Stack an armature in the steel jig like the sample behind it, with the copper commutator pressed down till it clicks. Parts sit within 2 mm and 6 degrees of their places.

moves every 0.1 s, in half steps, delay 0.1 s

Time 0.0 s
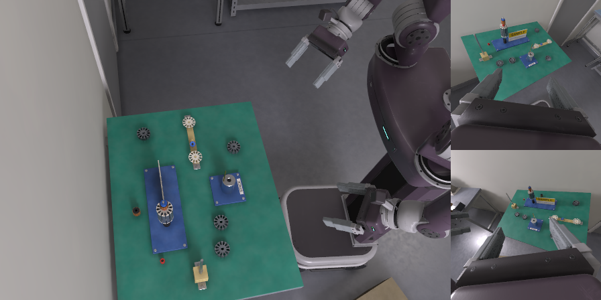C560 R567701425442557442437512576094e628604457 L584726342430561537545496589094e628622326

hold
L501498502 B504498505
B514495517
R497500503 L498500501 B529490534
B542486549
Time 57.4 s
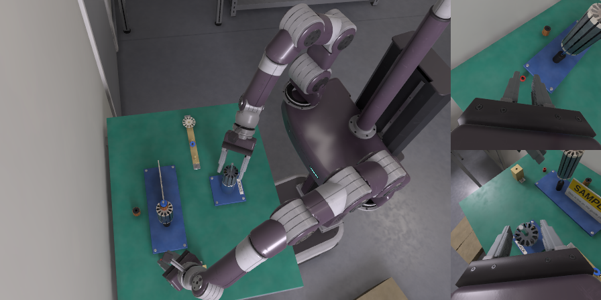C560 R525775385479574436405500531063e560669438 L477794322447572545565500576027e556712325

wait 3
R506494516
R510488534
R508484556
R503486567500502500507
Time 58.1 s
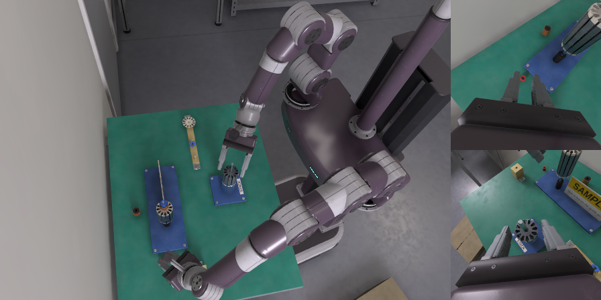C560 R526774388479574436405500531063e561668440 L477794322447572545565500576027e556712325

R498494555500508500500
R490502539502516501500
R477512541502522499500
R464518557502526499500
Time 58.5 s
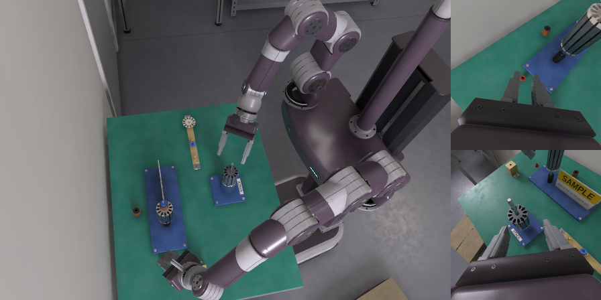C560 R525773399476574437407500536070e563666445 L477794322447572545565500576027e556712325

R453524575502532499500
R446526585502536499500
R443528590504538499500
R442528592504540499500
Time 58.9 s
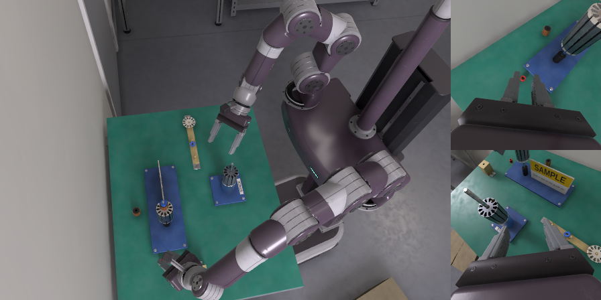C560 R516777413464575444417502555070e559669449 L477794322447572545565500576027e556712325

R442528592504540499500
R445528591504538499500
R450524580504534499500
R459520570502532499500
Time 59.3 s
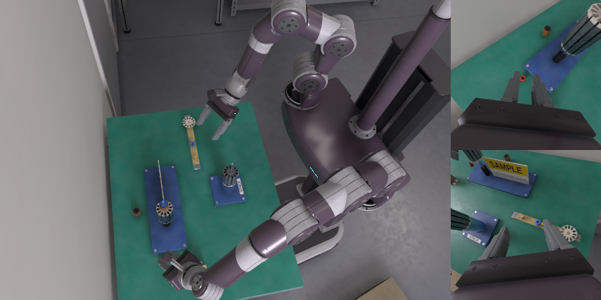C560 R504784431452576456434501575070e553674455 L477794322447572545565500576027e556712325

R471512548502530499500
R481508534504530499500
R482510530504524501500
R478514536502518501500
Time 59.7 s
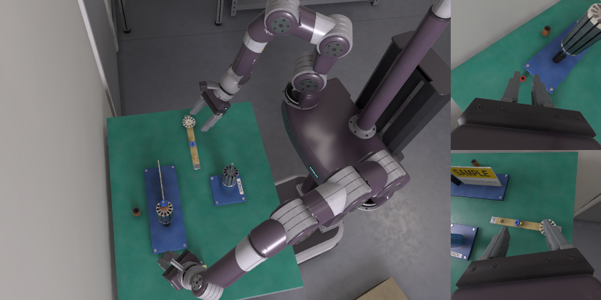C560 R497787442445578469452501587070e551677457 L477794322447572545565500576027e556712325

R470520542500514500500
R470526542502512501500
R477522531502508501500
R487514517502506501500
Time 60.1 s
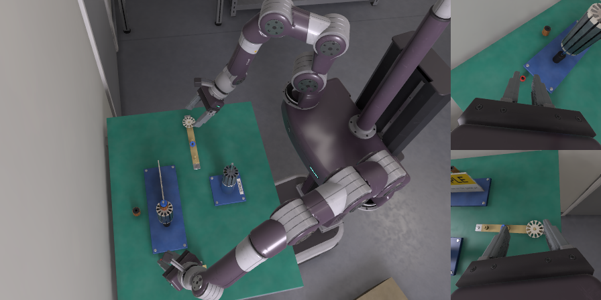C560 R492792449442578475461501592070e547681460 L477794322447572545565500576027e556712325

R494504507
R499502504
hold
hold
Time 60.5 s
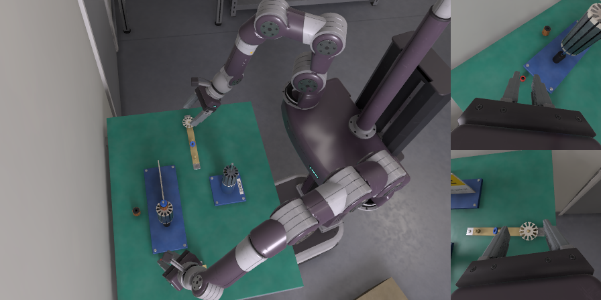C560 R490794452441578477464500593070e546683461 L477794322447572545565500576027e556712325

hold
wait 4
R502496499
hold
hold
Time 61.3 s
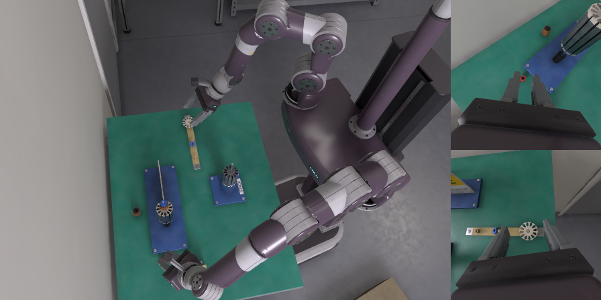C560 R490794452441578477464500593070e546683460 L477794322447572545565500576027e556712325

hold
R496510499
R492520498
R493526496
R495526497500502500500
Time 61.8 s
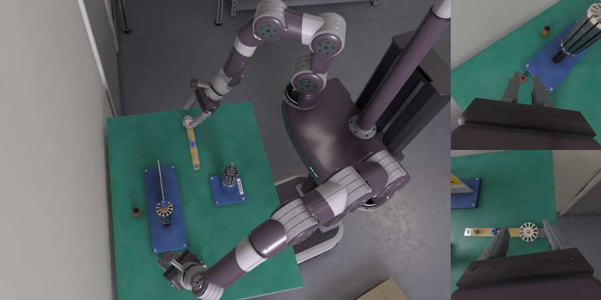C560 R489796451442578477463500593070e544685460 L477794322447572545565500576027e556712325

R496522499
R496518499 L502498501
R498514499
R500512500
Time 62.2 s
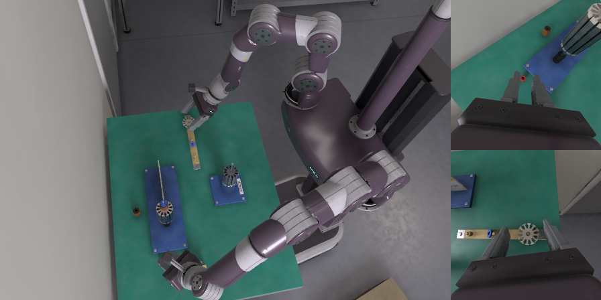C560 R487801451441578478464500593070e541690460 L477794322447572545565500576027e556712325

hold
R502502501
hold
hold
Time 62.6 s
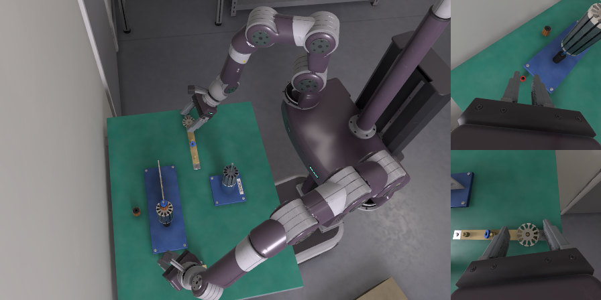C560 R487803451441578478464500593070e541692460 L477794322447572545565500576027e556712325

R500498500500500500460
R500498500500500500460
R502498501500500500460
R504498499500500500490
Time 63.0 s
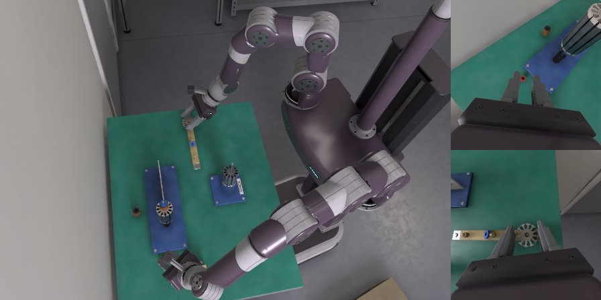C560 R487803451441578478464500593047e540692460 L477794322447572545565500576027e556712325

R502498499500500500490
R502498499500500500490
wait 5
R502484499
R505466497
R513452489
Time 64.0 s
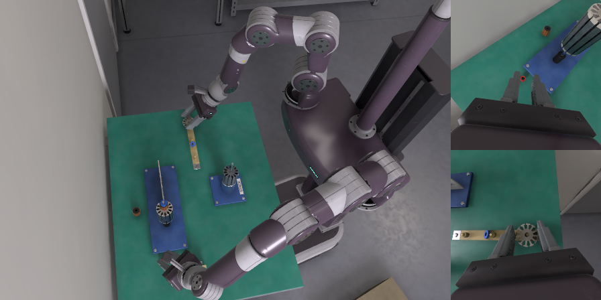C560 R487802451441578478465500594047e541691460 L477794322447572545565500576027e556712325

R517448482498498499500
R517460482498492499500
R517474484500484500500
R529472470500476500500
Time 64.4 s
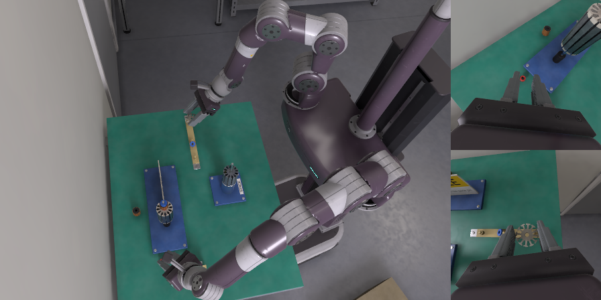C560 R490793448442578477463500593047e546683458 L477794322447572545565500576027e556712325

R543458454500472500500
R560448439498466499500
R565442432498462499500
R566440431498462499500
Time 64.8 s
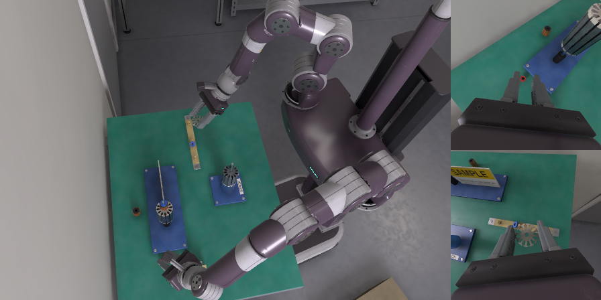C560 R497785439447578467446499584047e552675456 L477794322447572545565500576027e556712325

R566440429498462499500
R568440429499460498500
R568440429499460498500
R562444436498462499500
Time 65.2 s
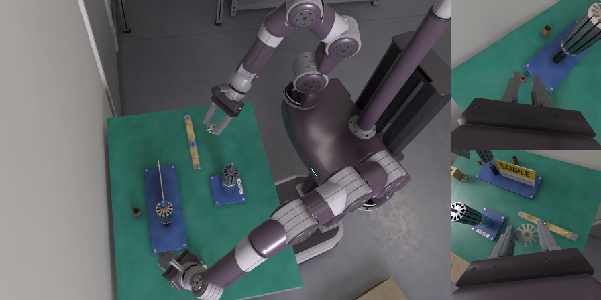C560 R511773425458578454426499567047e563664452 L477794322447572545565500576027e556712325

R554452444498466499500
R539466461499470498500
R525480476499472498500
R523482477496476499500
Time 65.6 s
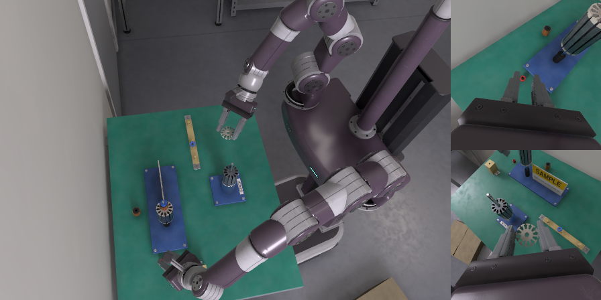C560 R522763414470578446412499547047e572657451 L477794322447572545565500576027e556712325

R527476470498482499500
R534474459498486499500
R533474455498490499500
R524482465498492499500
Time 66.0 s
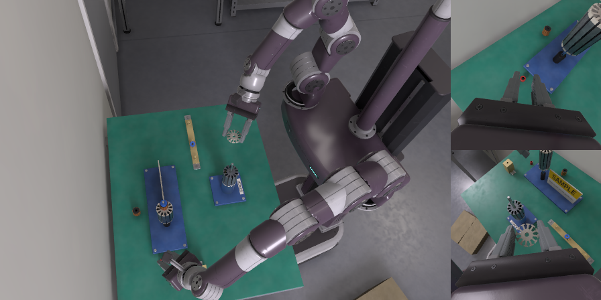C560 R527759408478578441406500535047e574654450 L477794322447572545565500576027e556712325

R512490478
R507496489
R503496495500498500500
hold
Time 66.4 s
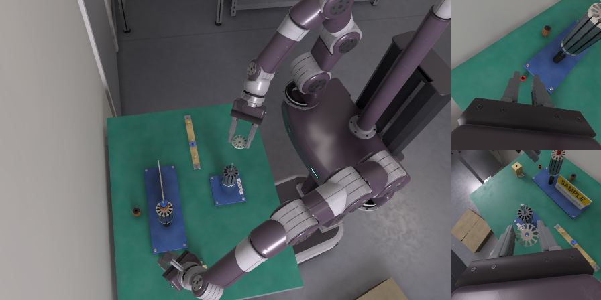C560 R530757402481578440405500531047e576653450 L477794322447572545565500576027e556712325

hold
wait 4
R501500502
hold
hold
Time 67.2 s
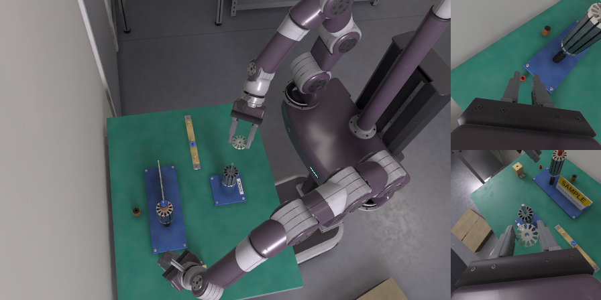C560 R530757402481578440405500531047e576653450 L477794322447572545565500576027e556712325

R502498501
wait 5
R499500487
R493500471
R486500451499502502500
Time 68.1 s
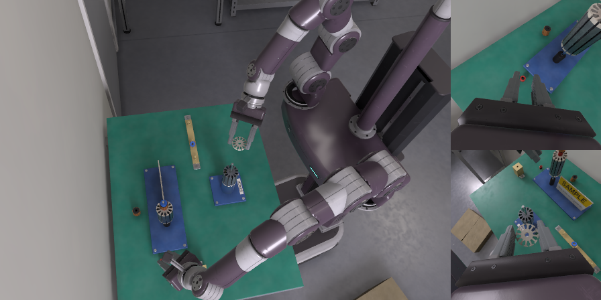C560 R530757400481578441405500531047e576653450 L477794322447572545565500576027e556712325

R481500437
R485500438
R488500451
R494500469
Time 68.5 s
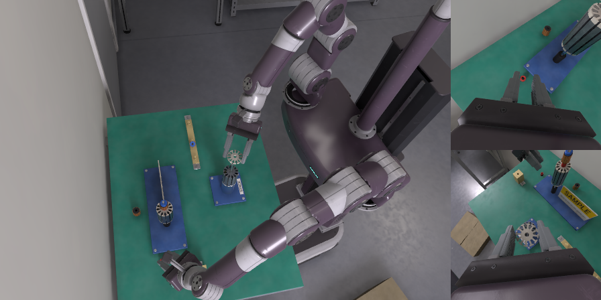C560 R526757388480578441405499531047e571655445 L477794322447572545565500576027e556712325

R498498485
R500498494
R499502498
R500506500
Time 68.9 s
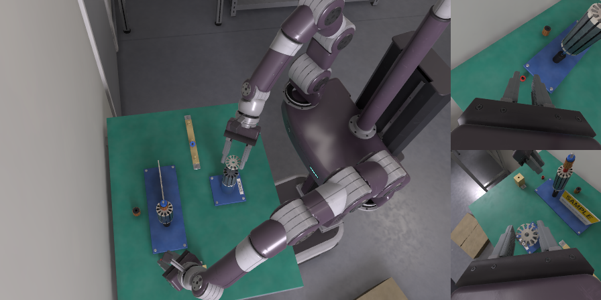C560 R525758385480578441405499531047e569656443 L477794322447572545565500576027e556712325

R500506500500502500500
R502506501
R501506502
R501504502
